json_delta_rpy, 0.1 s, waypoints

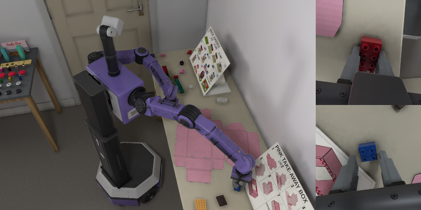R 207 -807 46, 0 0 -100, -50 87 0, 39. L 292 -195 17, 1 0 -100, -66 75 0, 31. Base. Camera -523 -1131 1479, 41 53 -74, 76 -65 -5

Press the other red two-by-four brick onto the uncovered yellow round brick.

{"right": {"position": {"x": -0.1, "y": 0.0, "z": 0.7}, "rotation": {"roll": 0.0, "pitch": 0.0, "yaw": 0.2}}, "left": {"position": {"x": 13.1, "y": 15.2, "z": 29.2}, "rotation": {"roll": 0.0, "pitch": 0.0, "yaw": 0.7}, "grip": 0.00}}
